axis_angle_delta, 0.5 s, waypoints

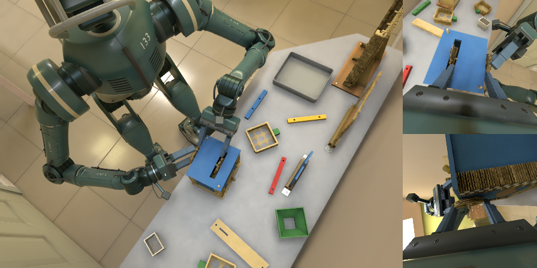R 374 -18 129, 19 97 -12, 8 -14 -99, 61. L 406 41 154, 29 -64 -71, -91 -41 0, 69. Base. Camera 678 -85 1045, -34 14 -93, 62 78 -11

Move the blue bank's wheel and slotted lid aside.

right position: 0.0 0.0 -0.8; rotation: -0.67 0.74 -0.02 0.3; gripper: 5.4
left position: -0.1 -0.2 0.7; rotation: 0.91 -0.40 0.03 4.7; gripper: 6.7
base: 0.0 0.0 0.0
